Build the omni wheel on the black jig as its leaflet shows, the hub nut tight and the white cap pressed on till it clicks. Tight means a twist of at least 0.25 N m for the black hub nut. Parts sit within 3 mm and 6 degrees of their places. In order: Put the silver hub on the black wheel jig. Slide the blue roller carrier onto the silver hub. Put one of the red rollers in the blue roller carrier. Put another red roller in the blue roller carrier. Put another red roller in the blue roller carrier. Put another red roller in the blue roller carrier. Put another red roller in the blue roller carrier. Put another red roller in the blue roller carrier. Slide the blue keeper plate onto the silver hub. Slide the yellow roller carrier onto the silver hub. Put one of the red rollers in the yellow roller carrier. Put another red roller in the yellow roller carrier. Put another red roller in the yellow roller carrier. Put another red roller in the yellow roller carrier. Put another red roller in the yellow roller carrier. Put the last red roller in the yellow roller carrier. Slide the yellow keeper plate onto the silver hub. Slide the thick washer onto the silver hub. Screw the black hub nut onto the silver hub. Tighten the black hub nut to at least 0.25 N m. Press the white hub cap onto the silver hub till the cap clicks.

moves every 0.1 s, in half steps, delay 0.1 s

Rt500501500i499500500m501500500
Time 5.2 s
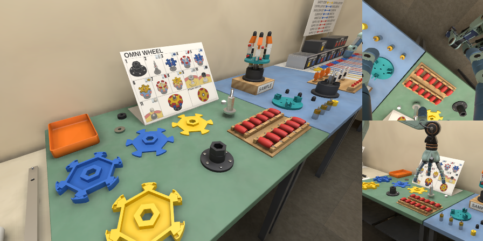C530 R644524381501600500430501429142t500418647i571541647m429541647e610443304

R491502504500502500500t500512500i490494500m510494500
R476506510500506500500
R453512517500512500500t500510499i491495499m509495499
R430518524500516500500t500507499i491495499m509495499
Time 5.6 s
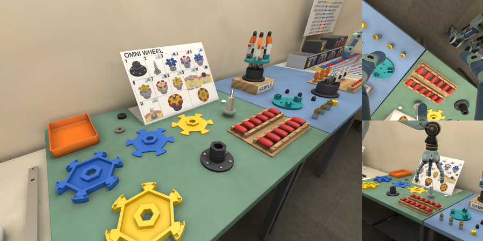C530 R640525383501600500427501431125t500429647i561535647m439535647e609443304

R411522532500520500500t500506500i490495500m510495500
R400526536500524500500t500505500i490494500m510494500
R394528541501526502500t500506500i489494500m511494500
R392526542501526502500t500507500i490494500m510494500
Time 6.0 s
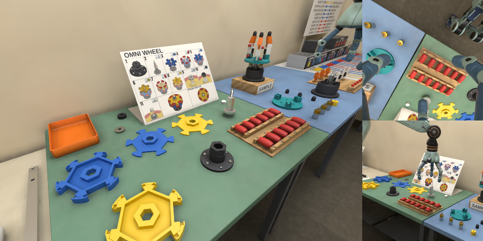C530 R621530390501600500417501444103t500437647i550529647m450529647e605445307

R393526539501524502500t500508500i490494500m510494500
R391526540501526502500t500509500i490494500m510494500
R393528539501526502500t500509500i490494500m510494500
R393528539501526502500t500509500i490494500m510494500
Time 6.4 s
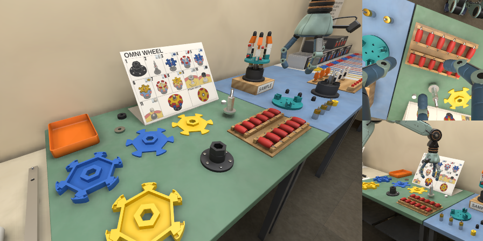C530 R594537400501600500407501463074t500449646i536521647m464521647e597451316

R391528540501526502500t500511500i496497500m504497500
R391526540501526502500t500512500i496497500m504497500
R394526541501526502500t500512500i497498500m503498500
R395528540501524502500t500501500i495497499m505497499
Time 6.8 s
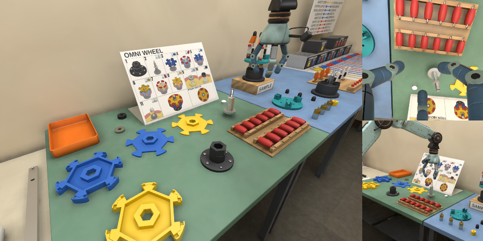C530 R573542407501600500402501480057t500461647i531517647m469517647e591457324

R401528538501522502500t500505498i489494497m511494497
R412526534501520502500t500503499i497499499m503499499
R436528524501516502500t500508498i494497498m506497498
R467530514t500501501i505503502m495503502
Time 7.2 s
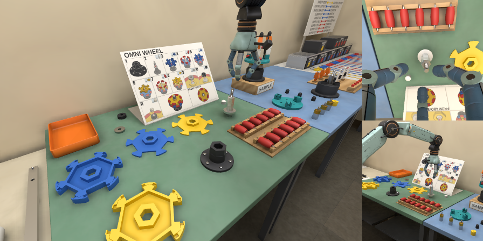C530 R553548415501600500400501496043t500467645i524514645m476514645e582469333

R491522504501502502500
hold
R500502500
hold
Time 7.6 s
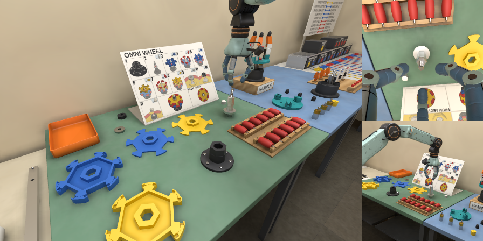C530 R550552416500600500400500498049t500467646i528516647m472516647e580473336

hold
R503510501
R503528501
R502552504
R500572504502502499500
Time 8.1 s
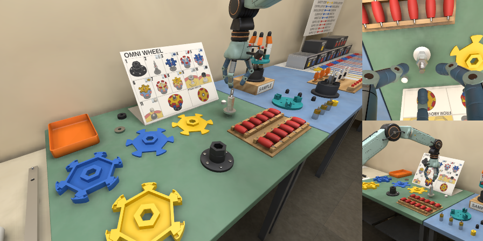C530 R551556416500600500400500498049t500467646i528516647m472516647e580474336

R501576502
R500566500
R500550500
R500536500
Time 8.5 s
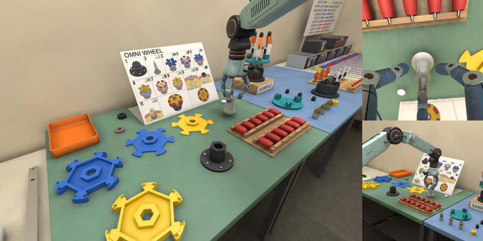C530 R551571417500600500400500499049t500467646i528516647m472516647e578479339

R500520500
R502508499
hold
hold
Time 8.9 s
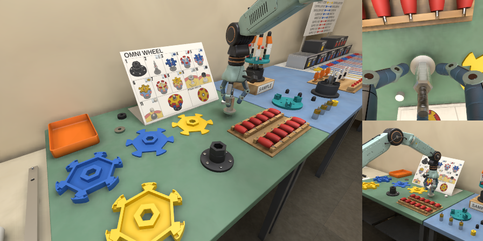C530 R551575416500600500400500499049t500467646i528516647m472516647e578480340

Ri499499500m501499500
Rt500511500i489494500m511494500
hold
Rt500512500i489494499m511494499
Rt500512500i493496499m507496499
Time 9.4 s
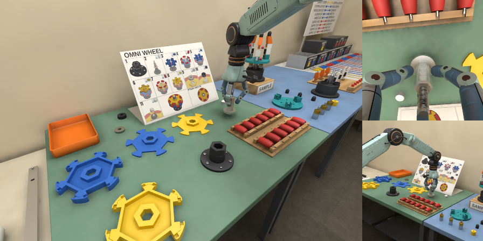C530 R551575417500600501400500499030t500476646i519511647m481511647e578480340

Rt500507500i495497500m505497500
Rt500502500i501500500m499500500
Rt500504497i493496496m507496496
Rt500509495i487492492m513492492
Rt500512493i483490490m517490490
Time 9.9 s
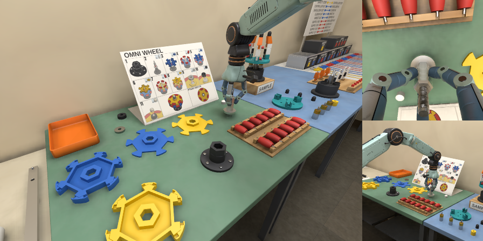C530 R551575417500600501400500499021t500482647i516510647m484510647e578480340

Rt500512494m516491491
hold
hold
R498480501
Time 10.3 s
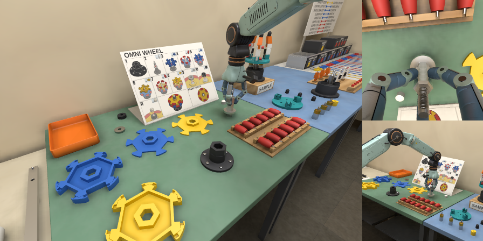C530 R551575417500600500400500499019t500483646i515509646m485509646e578480340

R497460497
R494446479500504500500
R485442457500508500500
R472450425500514500500
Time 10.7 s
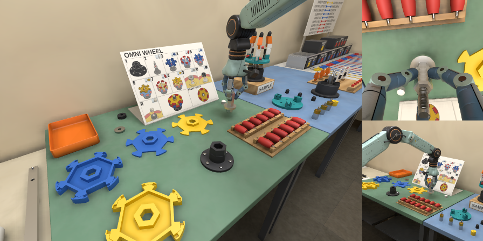C530 R550568415500600501400500500019t500483646i515509646m485509646e578476337

R462460395499518498500
R459466383497522499500
R456468382498522501500
R457468384498522501500
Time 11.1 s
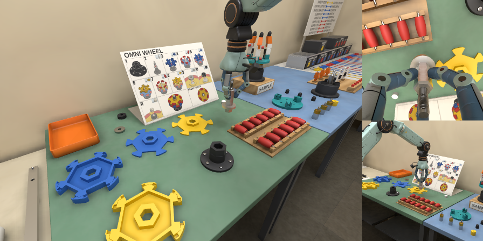C530 R543559395500600501401500513019t500483646i515509646m485509646e577461323

R457468384497522499500
R457468384497522499500
R457468384498522501500
R461470393498520501500
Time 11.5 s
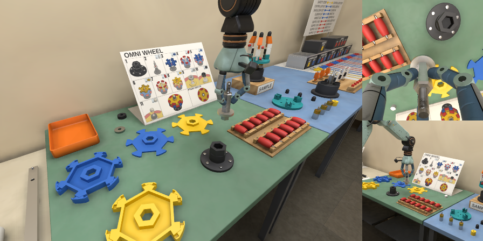C530 R533552369500600501404500529019t500483646i515509646m485509646e579450306

R466476406497518499500
R476496436497512499500
R486514465498506501500
R495516487
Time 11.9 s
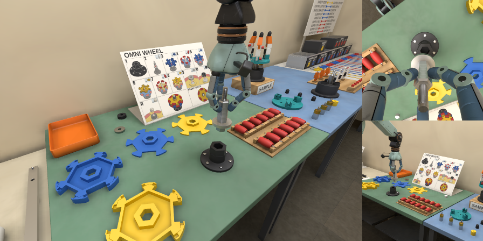C530 R527548350501600501409500541019t500483646i515509646m485509646e581445295

hold
hold
hold
R498514501
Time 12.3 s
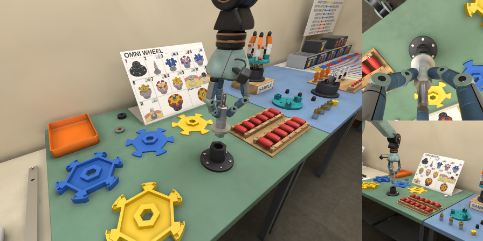C530 R526550348500600501409500542019t500483646i515509646m485509646e581445295

R498528501i484492492
R497532499
R499530498502500499500
R502524499
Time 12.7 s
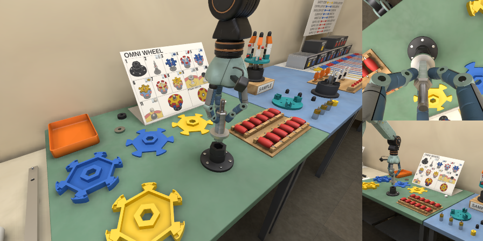C530 R525555348500600500409500541019t500483646i515509646m485509646e579446297

R500520500
R500520500
R500520500
R500522500
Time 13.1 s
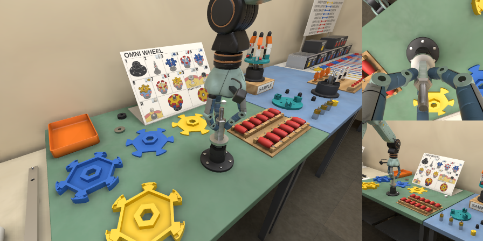C530 R525560348500600501409500541019t500483646i515509646m485509646e577448299

R500520500
R500512500
hold
hold
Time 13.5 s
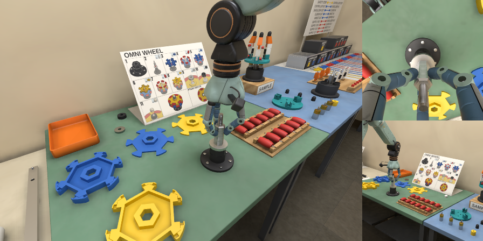C530 R525564348501600501409500541019t500483646i515509646m485509646e575449300

hold
Rt500506497i491496496m508496496
Rt500499500i499500500m501500500
R500498500t500498500i502501500m498501500
Rt500496500i504502500m497502500
Rt500492500i507504500m493504500
Rt500491500i507504500m493504500
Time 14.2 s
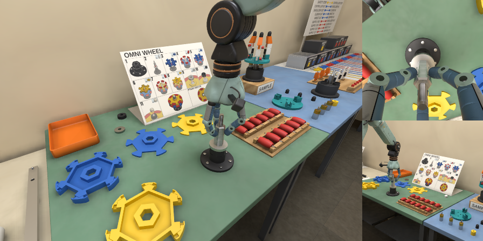C530 R525564348500600501409500541024t500480646i517510646m483510646e575449300

Rt500494500
hold
R500496500
R500490500
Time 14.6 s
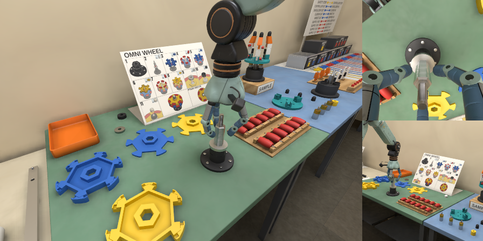C530 R525564348500600501409500541039t500472646i524514646m476514646e575449300

R500478500
R500464500
R500448500
R500436500
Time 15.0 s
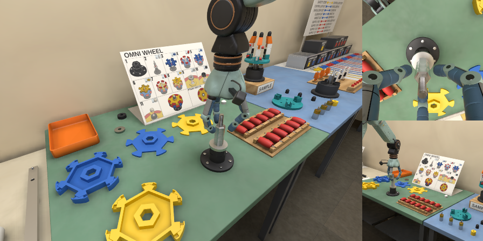C530 R525559348500600501409500541040t500472646i524514646m476514646e577447298

R500438500
R500454500
R498474501
R500490500
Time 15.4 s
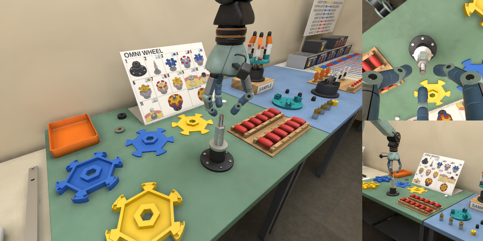C530 R526547348500600501409500542040t500472646i524514646m476514646e581444294

hold
hold
hold
B504500500
B515502500
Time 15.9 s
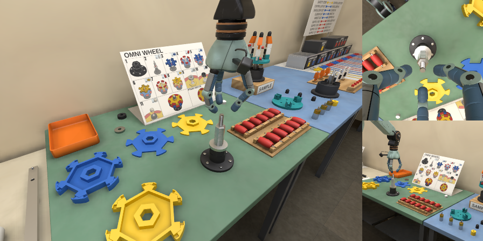C530 R526546348500600501409500542040t500472646i524514646m476514646e582444294

B527503500
B530503500
B519502500
hold
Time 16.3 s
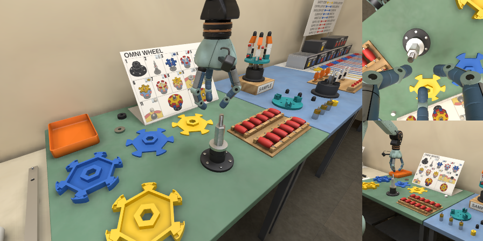C530 R518546354501600501409500542040t500472646i524514646m476514646e575444300

hold
hold
hold
hold
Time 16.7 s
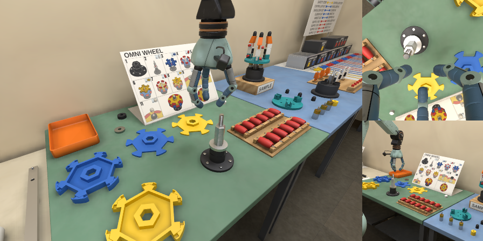C530 R518545354500600501409500542040t500472646i524514646m476514646e573444301

hold
R498500496t500498500i502501500m498501500
R487504490500498500500t500486500i512507500m488507500
R473510476500494500500t500474500i522513500m478513500
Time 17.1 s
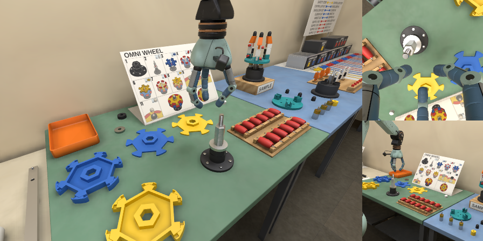C530 R517546354500600501409500541043t500471646i525515646m475515646e573444301

R453514459500490500500t500466500i530517500m470517500
R435520447500486500500t500472500i529516500m471516500
R422526435498482501500
R413528430498482501500t500490500i509505499
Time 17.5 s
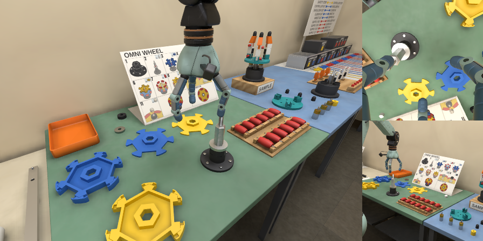C530 R507549346501600501406500535109t500437647i554531648m446531647e569446300

R406528434498480501500t500495500
R399530442498480501500
R391532456499478503500
R387532472499478503500
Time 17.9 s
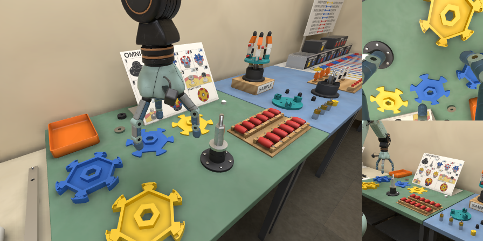C530 R487555332501600501402501521129t500428647i563536647m437536647e557452300

R386530490499480503500
R387530503499480503500
R385530514499480503500
R386530523501482502500
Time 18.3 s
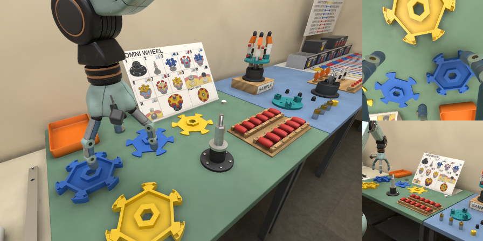C530 R463561329501600500400501505129t500428647i563536647m437536647e538467302

R395528523501482502500
R413528520499484503500
R445530514
R473532509501496502500
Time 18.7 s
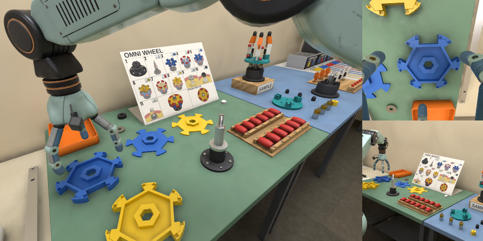C530 R440567333501600500400501492129t500428647i563536647m437536647e521492305

R491518506
hold
hold
hold
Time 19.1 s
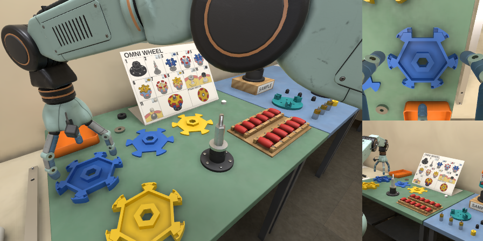C530 R437571333500600500400500490129t500428647i563536647m437536647e519500305

R498514501
R498530501
R499548503
R497556503
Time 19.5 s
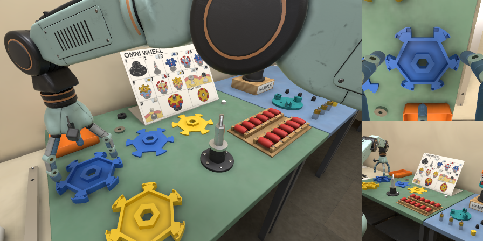C530 R437574334500600500400500490129t500428647i563536647m437536647e518501306

R498552501
R500540500501500502500
R500528500
R500522500
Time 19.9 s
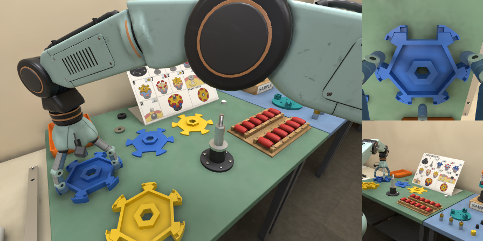C530 R437586334500600500400500490129t500428647i563536647m437536647e517505306

R500514500
hold
hold
hold
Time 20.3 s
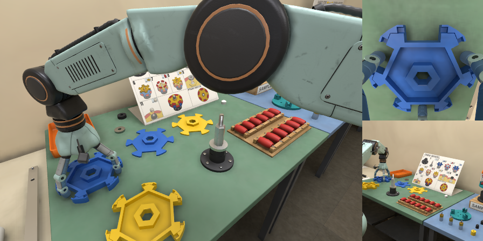C530 R437588334500600500400500490129t500428647i563536647m437536647e517506306

Rt500515500i490494500m510494500
hold
Ri490494500m510494500
Rt500496501i498499501m501500501
Rt500502501i491494502m508496502
Rt500509501i484490501m515492501
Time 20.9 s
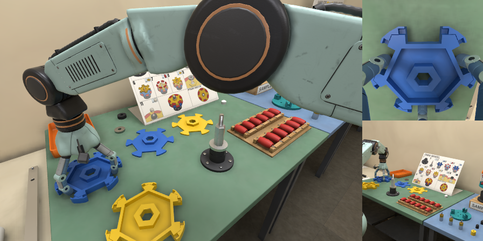C530 R437588334499600500400500490112t500436647i556532647m444532647e517506306

Rt500511501i483490501m517491501
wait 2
R500482500t500510500
R500460500i483492500
R500436500
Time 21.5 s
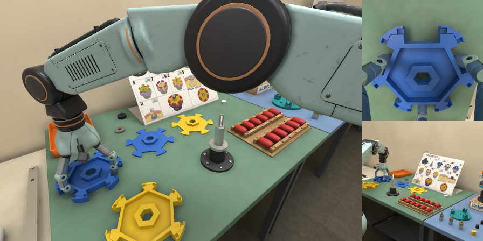C530 R437587334500600500400500491109t500437648i555530647m446530648e517505306

R500414500
R503394501500498500500
R513382501
R543396506499494498500
